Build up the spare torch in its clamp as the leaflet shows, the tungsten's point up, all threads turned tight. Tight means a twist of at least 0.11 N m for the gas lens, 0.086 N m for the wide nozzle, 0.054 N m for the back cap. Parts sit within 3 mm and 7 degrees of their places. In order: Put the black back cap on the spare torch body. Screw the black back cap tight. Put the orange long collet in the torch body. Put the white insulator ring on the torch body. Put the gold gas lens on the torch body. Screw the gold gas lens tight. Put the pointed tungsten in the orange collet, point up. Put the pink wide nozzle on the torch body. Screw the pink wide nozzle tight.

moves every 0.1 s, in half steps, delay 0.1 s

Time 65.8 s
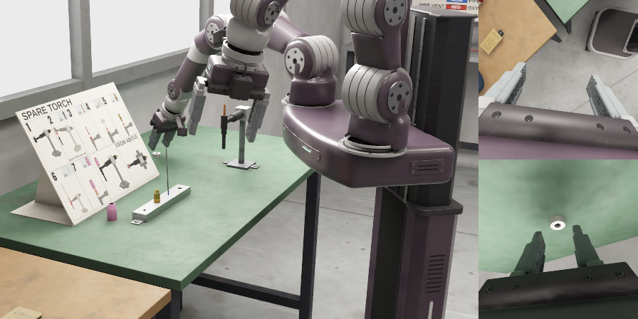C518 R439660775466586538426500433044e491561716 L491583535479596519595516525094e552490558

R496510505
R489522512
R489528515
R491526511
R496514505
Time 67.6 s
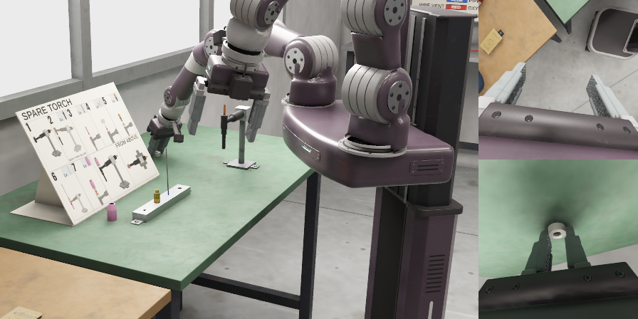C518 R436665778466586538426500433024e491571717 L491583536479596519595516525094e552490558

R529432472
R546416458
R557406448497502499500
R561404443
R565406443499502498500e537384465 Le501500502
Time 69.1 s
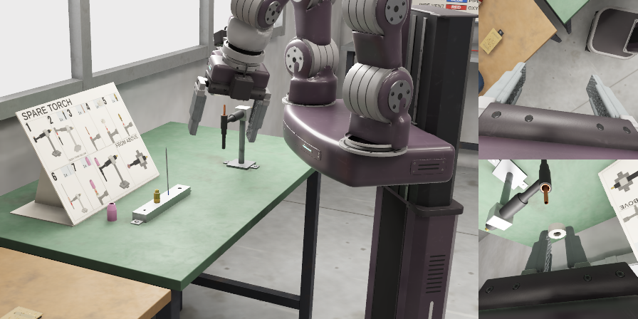C518 R484606734468586540421500438024e525498681 L492583535479596519595516525094e552489558

R523520484
R508518497
hold
R502502499
hold
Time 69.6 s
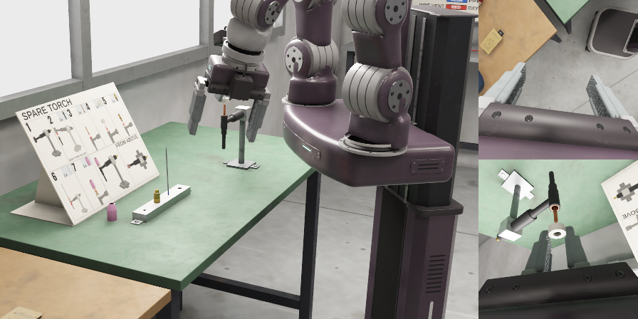C518 R490609730470586540420500440024e527498681 L492583535479596519595516525094e552489558

R502498499
R500500500
R500516500
R502534499
R502538499
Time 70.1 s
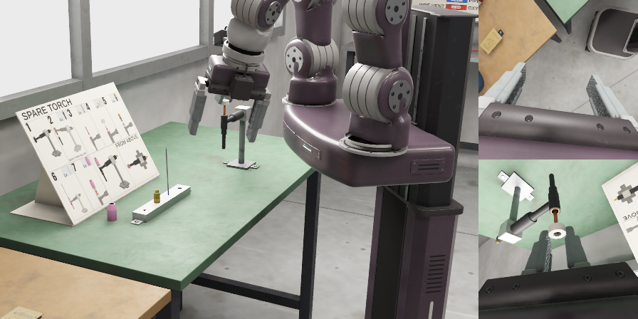C518 R490612730470586540420500440024e526499682 L492583535479596519595516525094e552489558

R502534499
R502524499
R502514499
R502508499
R502508499
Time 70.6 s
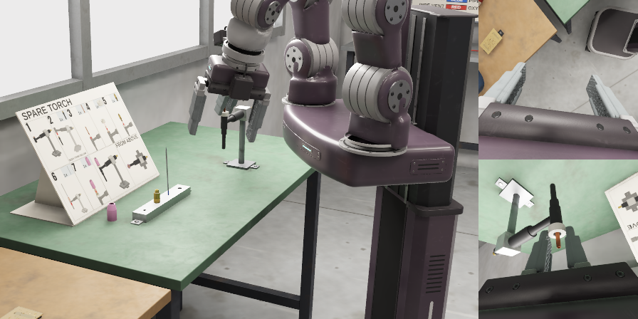C518 R490620730470586540420500440024e521504688 L492583535479596519595516525094e552489558

R502504499
R502500499497500499500
hold
R502498499500500500500
hold
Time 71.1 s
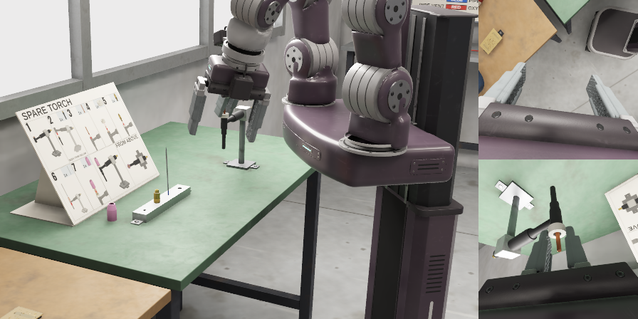C518 R490621730470587539420500440024e521505689 L492583535479596519595516525094e552489558

hold
R502498499500500500516
hold
hold
hold
R502496499
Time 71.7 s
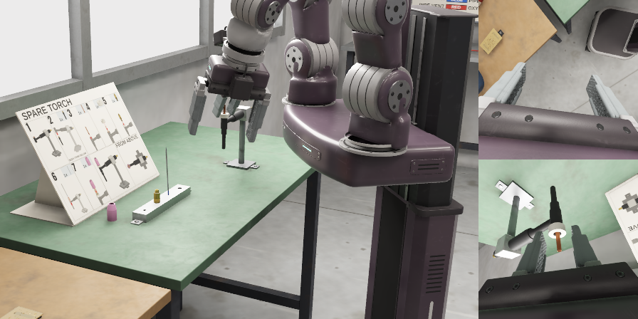C518 R490621730470587540420500440040e521505689 L492583535479596519595516525094e552489558

R502484496
R504470492
R505448487500496500500
R501430480501492497500
R484422467500480493500
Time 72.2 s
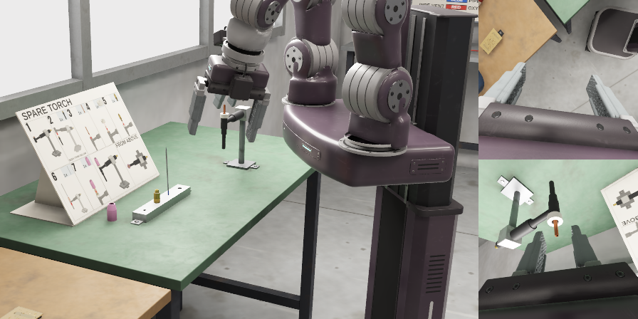C518 R491612728469587539421500438040e525500683 L492583535479596519595516525094e552489558

R464422455499466488500
R442438445497452482500
R424462436498440480500
R417486429497434478500
R418504428497432478500
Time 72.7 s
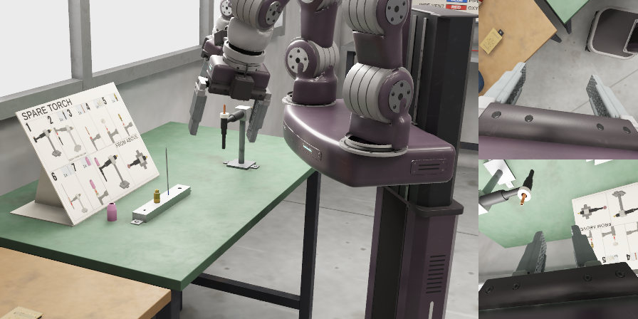C518 R477596714469591526454510412040e532493669 L492583535478596519595516525094e552489558

R426518425500430478500
R432530420501430480500
R441540419499432481500
R449548419499432481500
R456558419499434481500
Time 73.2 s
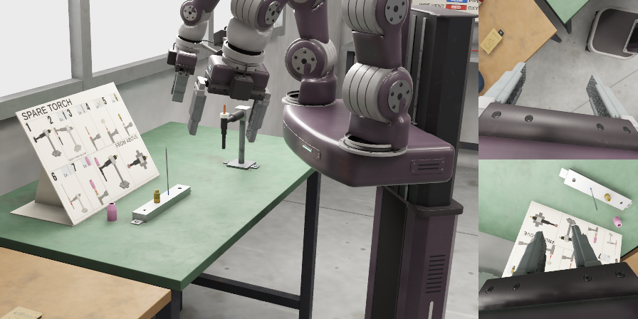C518 R458604693479597510519514403040e516496670 L492583535478596519595516525094e552489558

R466568419497438482500
R474576421497440485500
R482582425498444487500
R489590432499450488500
R497596439498458490500
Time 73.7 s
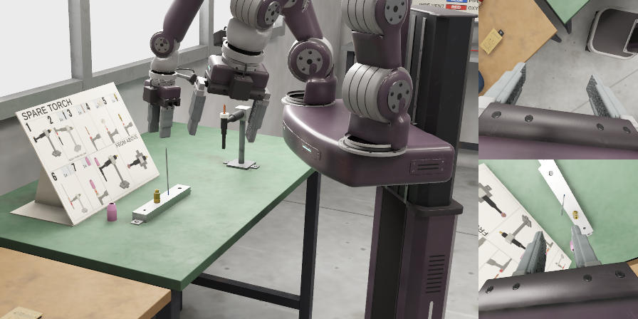C518 R450624672493600502570506428040e495508666 L491583535479596519595516525094e552489558

R500602451499466491500
R504604463499474496500
R504592478499486498500
R505574489498494501500
R504554495
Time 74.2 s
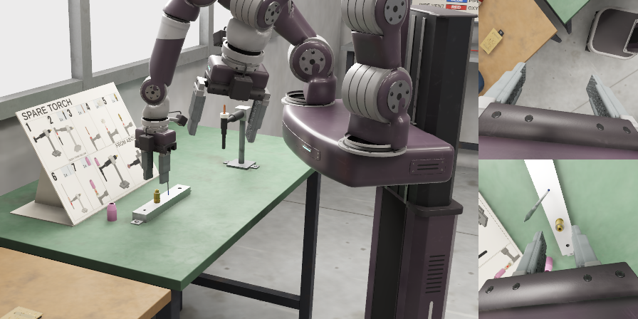C518 R449651662500600500585500447040e479528661 L491583535479596519595516525094e552489558

R503538498
R502528499500500500500
R503524501
R501514502
hold
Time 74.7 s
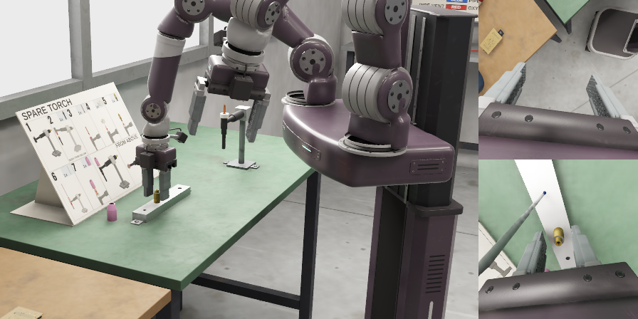C518 R450661661500600500585500448040e474537660 L492583535479596519595516525094e552489558

hold
hold
R502498499500500500470
hold
hold
hold
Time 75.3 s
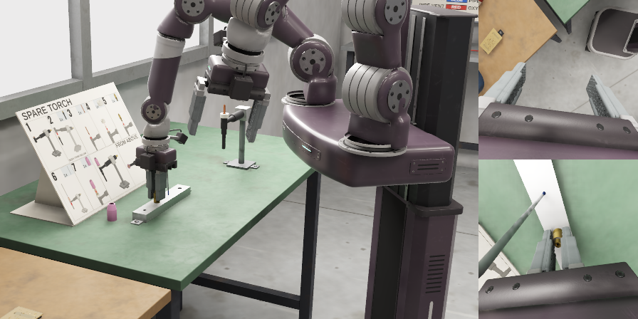C518 R449661661500600500585500448015e474538660 L492583535479596519595516525094e552489558

hold
R501498502501500502495
R501486502
R502466499
R503446501500498500500
R507432503499494498500
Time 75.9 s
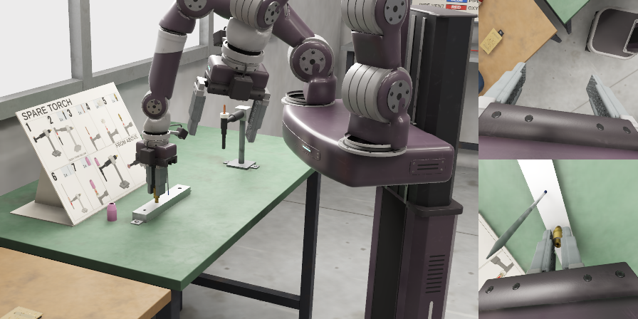C518 R449656661499600500585501448015e475535660 L491583535479596519595516525094e552489558

R516418506499486498500
R530404511500474500500
R543398519500462500500
R553402527501452497500
R558410535501446497500
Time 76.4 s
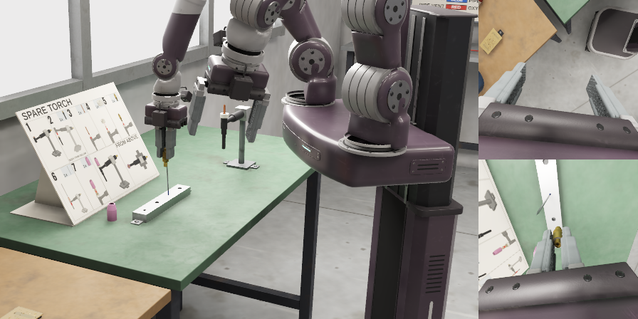C518 R455634664498600500594502465015e489515662 L492584535479596519595516525094e552489558

R562418544501442497500
R564426550501438497500
R566432556501438497500
R567438565502440496500
R565444576503444498500
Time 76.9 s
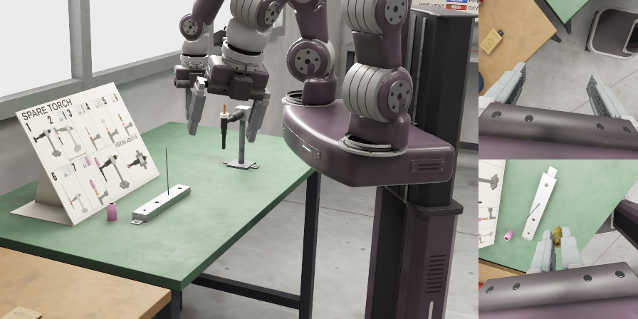C518 R474610678498600499596502526015e512498667 L492583535479596519595516525094e552489558

R562452586502454499500
R558462594501464497500
R549470602502480496500
R539478609503500498500
R528490610503514498500
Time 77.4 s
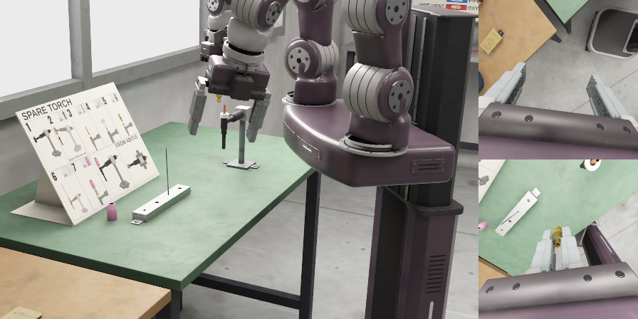C518 R488600700499600499583502556015e527493671 L492583535479596519595516525094e552489558

R518502607503522498500
R508510592502522499500
R501518568502516499500
R499520540
R500518514503504501500
